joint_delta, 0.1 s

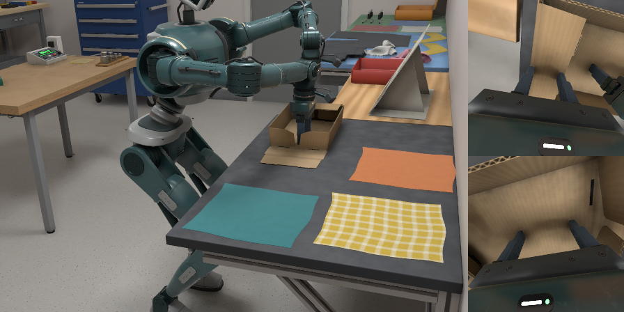R joints 93 23 -98 100 -89 83 -105, 430 -49 795, 0 0 -100, 4 -100 0, 90. L joints 109 33 -105 109 102 -84 75, 410 116 860, 0 7 -100, 2 -100 -7, 46. Torso joints 255. Base. Camera 809 -1572 1358, -35 86 -37, 93 36 -4

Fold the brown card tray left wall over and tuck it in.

R495500496498496495498501 L500509500503498500495503
